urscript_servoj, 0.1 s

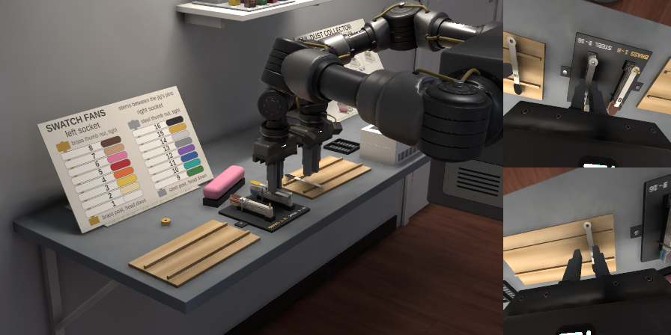R joints 93 19 -109 81 -73 5 157, 580 -180 51, 0 0 -100, 8 100 0, 21. L joints 93 -13 -115 53 -71 18 155, 586 -27 57, 0 -1 -100, 6 100 -1, 9. Torso joints 689. Base. Camera -303 1290 743, 55 -75 -37, -81 -59 0
servoj([1.6227, 0.3321, -1.9026, 1.4152, -1.2658, 0.0942, 2.7433]) # right
rq_move(206) # right
servoj([1.6281, -0.2254, -2.0068, 0.9192, -1.2337, 0.3146, 2.7018]) # left
rq_move(233) # left
set_torso([0.689])
set_base([0.000, 0.000, 0.0000])

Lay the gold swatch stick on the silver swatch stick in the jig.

servoj([1.6127, -0.2276, -2.0129, 0.9100, -1.2248, 0.3055, 2.6975]) # left
rq_move(254) # left
set_base([0.000, 0.000, 0.0002])
